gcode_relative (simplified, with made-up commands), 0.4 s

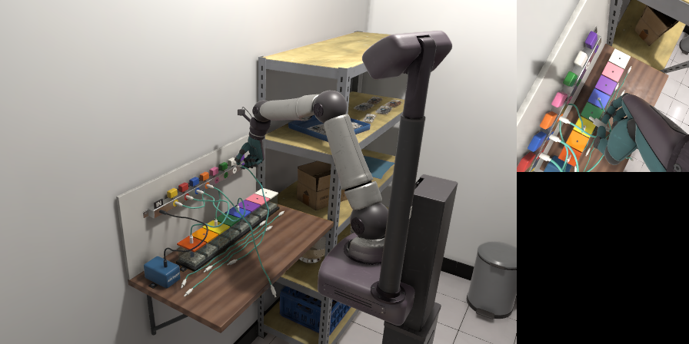R 631 -128 1154, 27 69 -68, 2 -71 -71, 0, tips 20 36 106, 19 56 107, 6 45 62, -10 43 55, -22 42 50. Base. Camera -328 1153 1854, 51 -76 -41, -83 -56 0

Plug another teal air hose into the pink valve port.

G91 G1 X37.9 Y5.7 Z-55.6
